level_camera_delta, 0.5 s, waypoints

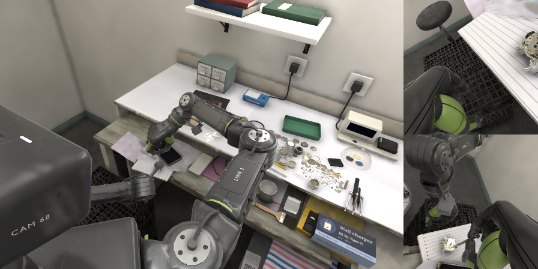R -112 650 608, -11 99 -2, -90 -11 -42, 0, tips 18 37 106, 19 52 108, 7 45 63, -11 43 56, -22 42 51. L -178 823 531, 20 97 14, 87 -11 -49, 12, tips 15 -27 124, 15 -67 125, 6 -43 74, -10 -41 66, -22 -39 59. Camera 1544, 5 67 74, 100 -7 0

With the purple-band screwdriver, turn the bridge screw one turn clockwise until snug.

R499502500500496500500t501505498i501496498m500500500r500500500l500500500 L500500500t500501500i500500500m500500500r500500500l500500500
